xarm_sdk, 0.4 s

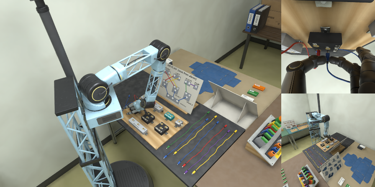R 342 378 80, -27 73 -63, -94 -34 0, 5, tips 0 -16 158, 30 95 176, 0 12 161, -30 95 176. Camera 100 -960 1393, 17 74 -66, 94 -32 -11
arm.set_servo_cartesian([342.4, 378.4, 80.4, -179.8, 51.0, -69.7])
arm.set_gripper_position(27)
arm.move_thumb(0.0, -16.3, 158.2)
arm.move_index(30.3, 95.2, 175.8)
arm.move_middle(0.0, 11.8, 160.5)
arm.move_ring(-30.3, 94.9, 176.0)

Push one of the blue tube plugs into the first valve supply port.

arm.set_servo_cartesian([342.5, 378.9, 71.2, -179.7, 51.0, -69.7])
arm.set_gripper_position(0)
arm.move_thumb(0.0, -3.3, 149.9)
arm.move_index(30.3, 94.9, 175.9)
arm.move_middle(0.0, -9.0, 146.6)
